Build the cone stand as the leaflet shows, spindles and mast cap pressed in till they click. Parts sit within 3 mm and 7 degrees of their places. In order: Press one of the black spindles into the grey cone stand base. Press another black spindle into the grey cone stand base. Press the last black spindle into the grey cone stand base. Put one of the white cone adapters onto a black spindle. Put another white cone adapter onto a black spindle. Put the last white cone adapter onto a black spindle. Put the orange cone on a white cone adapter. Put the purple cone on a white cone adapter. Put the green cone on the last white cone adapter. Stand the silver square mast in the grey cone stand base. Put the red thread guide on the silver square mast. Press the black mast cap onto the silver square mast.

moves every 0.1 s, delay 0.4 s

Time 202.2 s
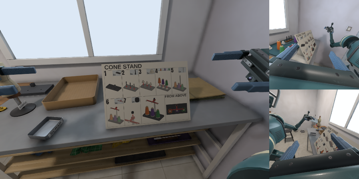C531 R560527317401508509505468594110e610589279 L428531317594507535534505406110e388583248

hold
R500499500 L500499500
R500495500e500495500 L500495500e500495500
R500490500e500490500 L500490500e500490500
R500485500e500484500 L500485500e500484499
R500481500e500481500 L500481500e500481500
R500476500e501477501 L500476500e500477501
R500473500e502475502 L500474500e500476502
R500475500e502476501 L500475500e499477501
R500478500e501479500 L500478500e500478500
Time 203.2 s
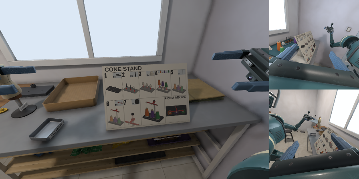C531 R560526317401508509505468594110e611589279 L428531317594507534534505406110e388583249

R500479500e500479500 L500479500e500479500
R500481500e499481499 L500481500e500480499
R500481500e499480500 L500480500e500480500
R500480500e499480500 L500480500e500480500
R500479500e500479500 L500478500e500479500
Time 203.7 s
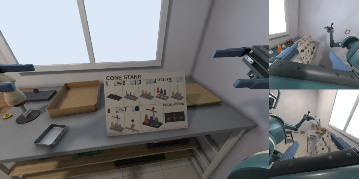C531 R560524317401508509505468594110e611587280 L428530317594507534534505406110e388582249

R500480500e500480499 L500480500e500480500
R500479500e500479500 L500479500e500479500
R500480500e499480500 L500480500e500480499
R500479500e500479500 L500479500e500479500
R500480500e500480499 L500481500e500480500
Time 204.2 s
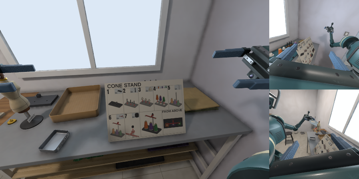C531 R560525317401509509505468594110e611588280 L428530317594507534534505406110e388582249

R500478500e500479500 L500478500e500479500
R500479500e500479500 L500478500e500479500
R500480500e500480500 L500480500e500480500
R500480500e500480500 L500480500e500480500
R500480500e500480500 L500480500e500480500
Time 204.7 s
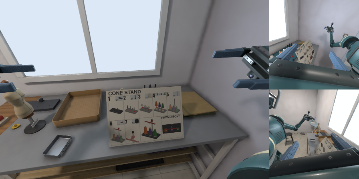C531 R560525317401509509505468594110e611588280 L428530317594507534534505406110e388582249

R500480500e500480500 L500480500e500480500
R500481500e499481500 L500481500e500481499
R500482500e499481499 L500482500e501481499
R500485500e497484498 L500486500e501483497
R500490500e498489498 L500490500e501488498
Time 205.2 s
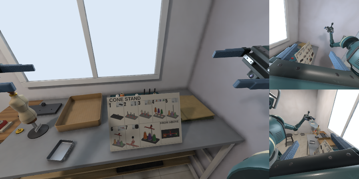C531 R560525317401509509505468594110e611588280 L428530317594507534534505406110e388582249

R500496500
L500499500
hold
hold
hold
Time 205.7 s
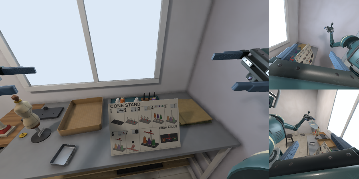C531 R560527317401508509505468594110e610589279 L428532317594507535534505406110e388583248

hold
B500498502
B500495506
B500491511
B500487516
B500483521
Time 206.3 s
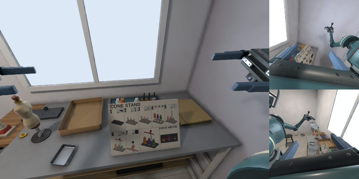C531 R560526317401508509505468594110e611589279 L428531317594507534534505406110e388583249

B500479525
B500475529
B500472533
B501469537
B501467540
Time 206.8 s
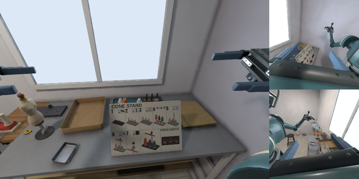C531 R560526317401509509505468594110e610589278 L428531317594507535534505406110e387583249

B501465542
B501463544
B501462545
B501461546
B501461547
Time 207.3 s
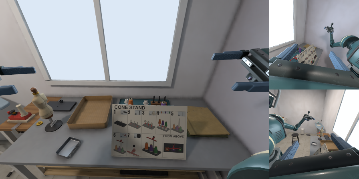C531 R560526317401509509505468594110e610589277 L428531317594507535534505406110e387583250

B501461547
B501462546
B501463545
B501464543
B500465541
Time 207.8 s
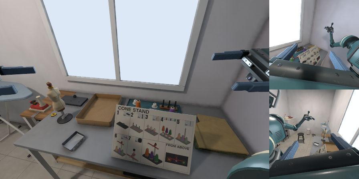C531 R560526317401508509505468594110e610589277 L428531317594507535534505406110e386583250

B500468538
B500471535
B501474531
B501478527
B500482523
